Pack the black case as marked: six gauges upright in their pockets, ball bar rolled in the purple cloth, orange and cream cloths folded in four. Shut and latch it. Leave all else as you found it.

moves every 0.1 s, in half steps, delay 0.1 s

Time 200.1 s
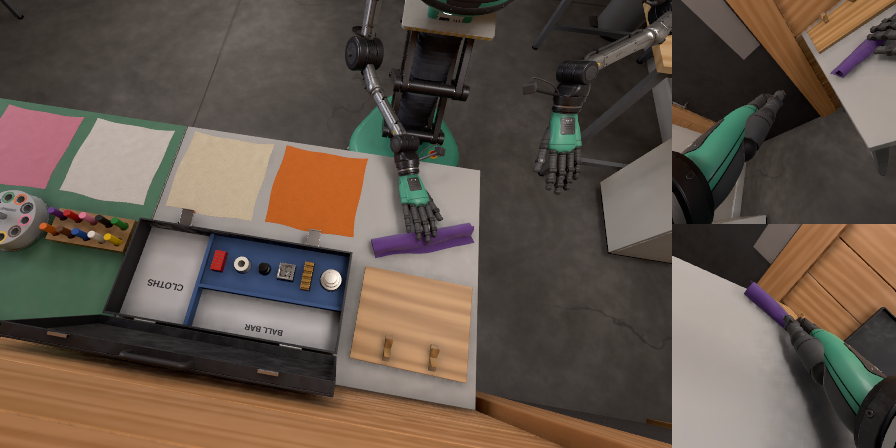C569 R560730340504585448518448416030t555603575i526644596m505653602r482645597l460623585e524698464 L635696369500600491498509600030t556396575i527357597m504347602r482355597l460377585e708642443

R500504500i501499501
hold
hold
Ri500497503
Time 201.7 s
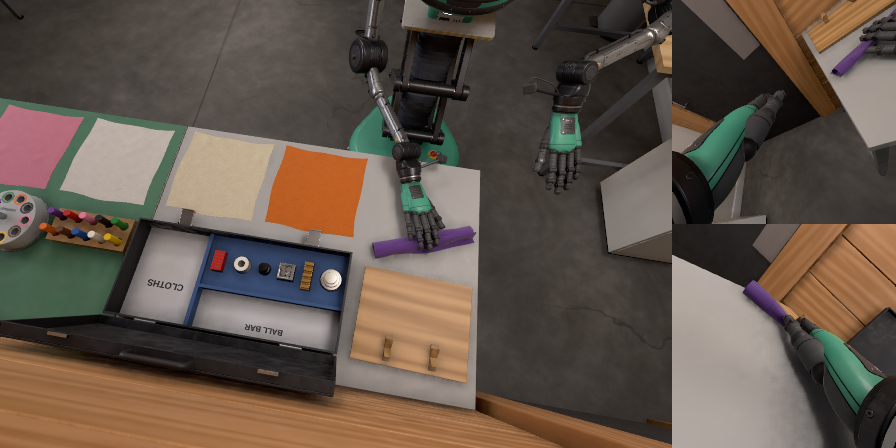C569 R561731333504585448518448416029t555603575i527643598m505653602r482645597l460623585e527695458 L636696369500600491498509600030t556396575i527357597m504347602r482355597l460377585e708642443

R502502484
R504502484
R504502482i500499502
R502502482
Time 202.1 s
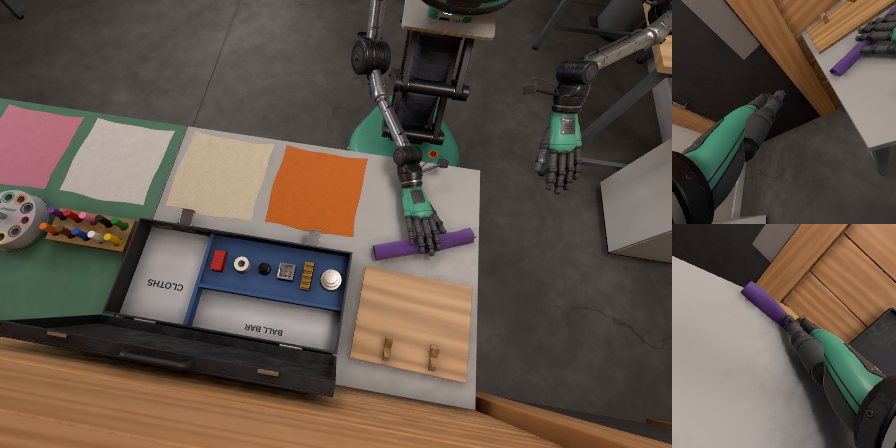C569 R562731330504585448518448416029t555603575i527643598m505653602r482645597l460623585e529693455 L635696370500600491498509600030t556396575i527357597m504347602r482355597l460377585e708642443

R502502482i500499502
R502504484t501501500i500498502
R502504482i500498502
R502506486i500497503
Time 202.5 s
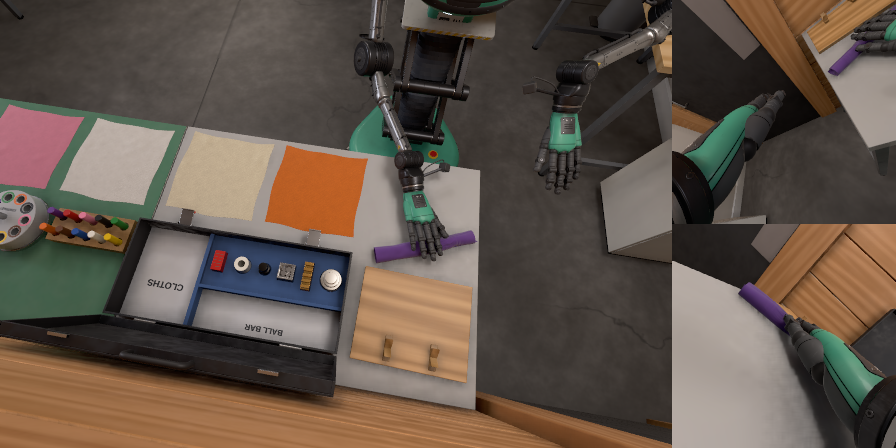C569 R562730326504585447518448417029t556604574i527643597m505653602r482645597l460623585e530691451 L635696370500600491498509600030t556396575i527357597m504347602r482355597l460377585e708642443

hold
Ri500498501
Ri500498501
Ri500498500
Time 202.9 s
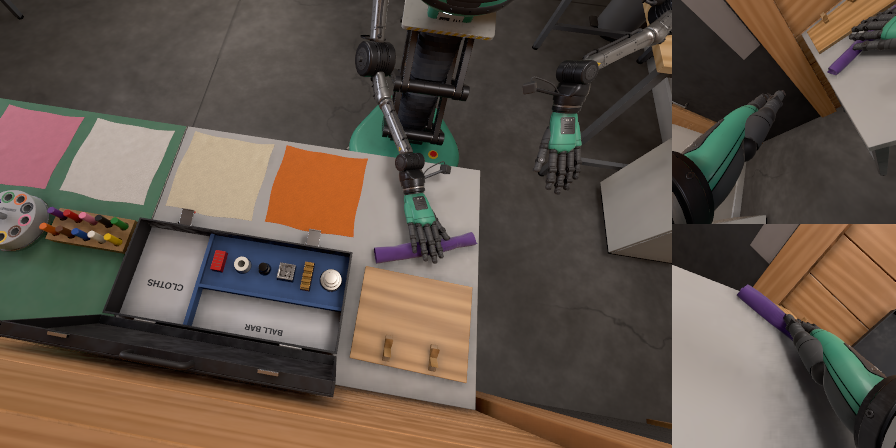C569 R563730325505585447518447417028t555604574i527642599m505653602r482645597l460623585e531690450 L635696370500600491498509600030t556396575i527357597m504347602r482355597l460377585e708642443

R498508500
R498498500i500501496
R500482500i500503495
R500472500i500503498
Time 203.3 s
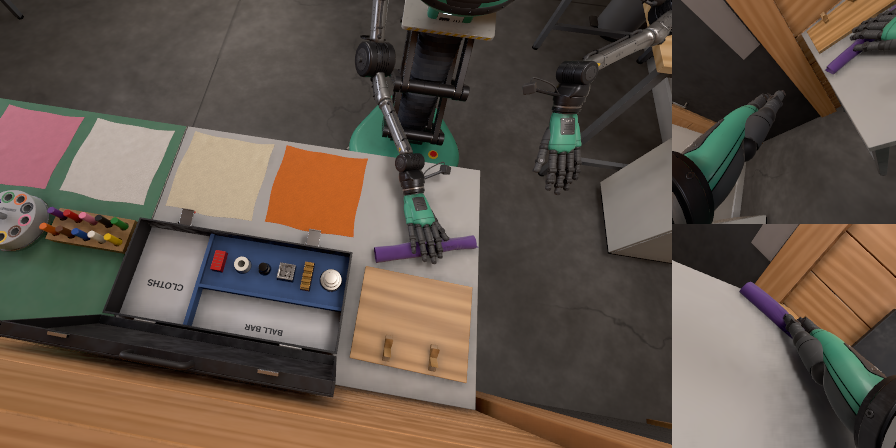C569 R562730325504586448518449416029t556604574i527642596m505653602r482645597l460623585e530690450 L635696369500600491498509600030t556396575i527357597m504347602r482355597l460377585e708642443

R498466502
R484454518i500500502
R473438535
R463426549e435514537
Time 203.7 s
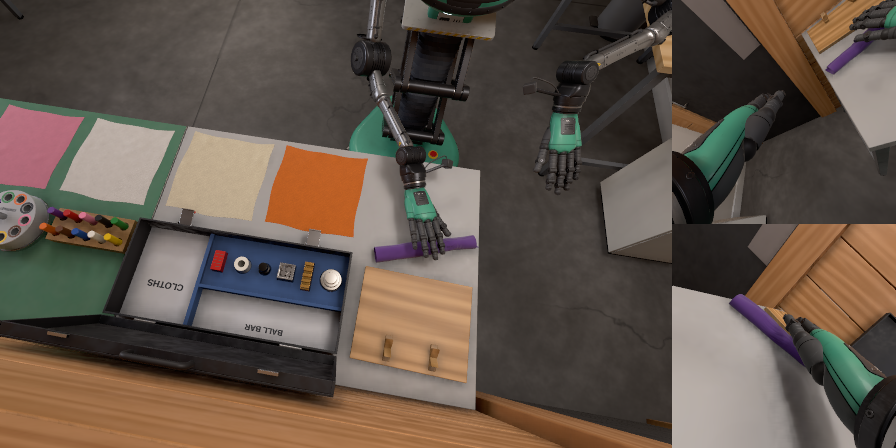C569 R560721329504586448518449416029t556604574i527644596m505653602r482645597l460623585e525692454 L636696369500600491498509600030t556396575i527357597m504347602r482355597l460377585e708642443

R461424553502500500500e431506534
R455434557504502500500e429502534
R449446561508500500500e431498534
R439456563512500500500
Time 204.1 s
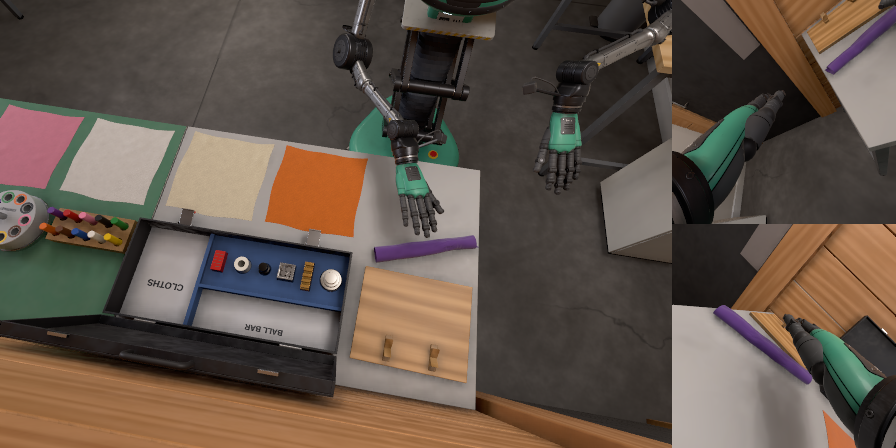C569 R551708340503587450518450415029t556604574i527644597m505653602r482645597l460623585e511693461 L636696369500600491498509600030t556396575i527357597m504347602r482355597l460377585e708642443

R435460565514500500500
R432464566514502500500
R432464566516500502500
R432464566516500502500
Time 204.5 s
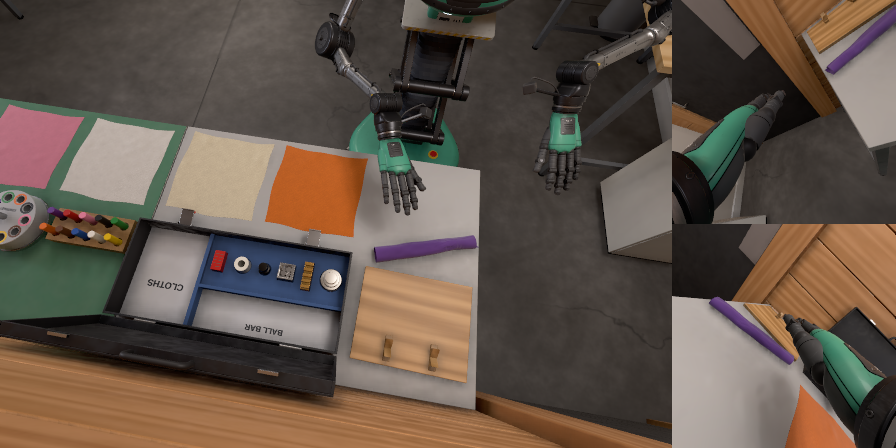C569 R539700354503591458518459411029t556604574i527644597m505653602r482645597l460623585e498690469 L635696369500600491498509600030t556396575i527357597m504347602r482355597l460377585e708642443

R432464566516500500500
R432464566514502500500
R433462564514502500500
R432464566516500500500
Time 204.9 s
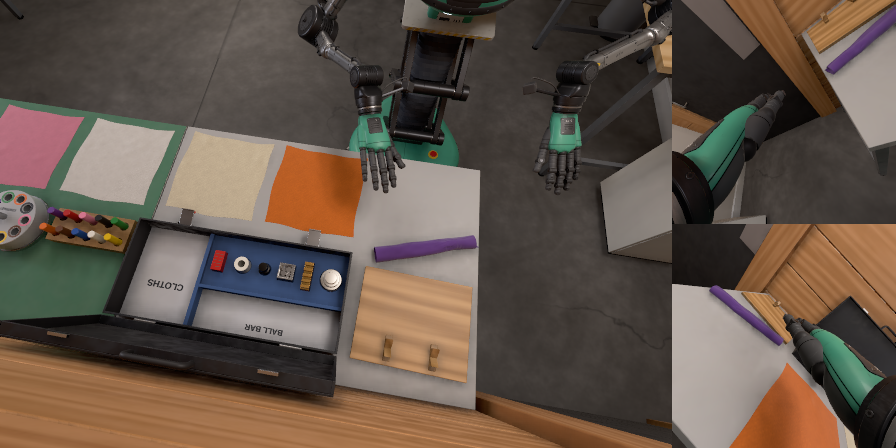C569 R526693368502594467518467407029t556604574i527644597m505653602r482645597l460623585e486685478 L635696369500600491498509600030t556396575i527357597m504347602r482355597l460377585e708642443

R432464566516500500500
R432464566514500500500
R433462564514502500500
R432462566516502500500
